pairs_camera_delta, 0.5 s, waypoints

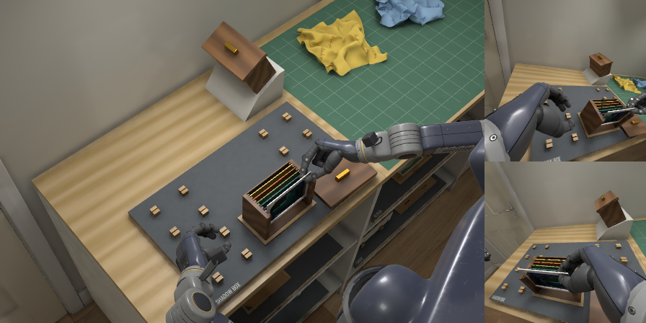R 151 35 1330, -61 75 25, -61 -65 45, 0, tips 15 41 124, 24 52 125, 5 53 125, -10 38 59, -21 40 52. L -49 165 1199, 55 -10 83, 70 60 -39, 23, tips 15 -28 125, 24 -66 125, 6 -66 125, -9 -40 66, -21 -39 59. Base. Camera 2047, 1 -59 -81

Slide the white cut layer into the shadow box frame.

R: position x=+0 y=+2 z=+4 rotation rx=-0.1 ry=+0.1 rz=+0.0 thumb thumb_x=+0 thumb_y=+1 thumb_z=+0 index index_x=+0 index_y=-1 index_z=+0 middle middle_x=+0 middle_y=-1 middle_z=+0 ring ring_x=-1 ring_y=+1 ring_z=+0 little little_x=+0 little_y=+0 little_z=+0 | L: position x=+0 y=+0 z=+0 grip=+1 thumb thumb_x=+0 thumb_y=+0 thumb_z=+0 index index_x=+1 index_y=+0 index_z=+0 middle middle_x=+0 middle_y=+0 middle_z=+0 ring ring_x=+0 ring_y=+0 ring_z=+0 little little_x=+0 little_y=+0 little_z=+0 | base forward=+0 left=+0 turn_left=+0.0
